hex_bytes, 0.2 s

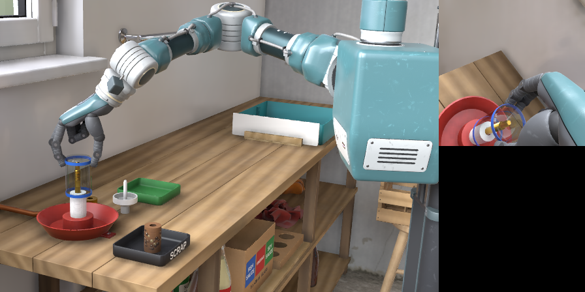R -267 352 1234, -1 100 0, -100 -1 1, 45, tips 15 17 124, 24 76 125, 6 77 125, -10 43 56, -22 41 51. Base. Camera 502, 1 25 97, 100 -4 0

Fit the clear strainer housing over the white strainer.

7F47FB895800800800B127FF80D800800800800800800800800800800800800800800800800
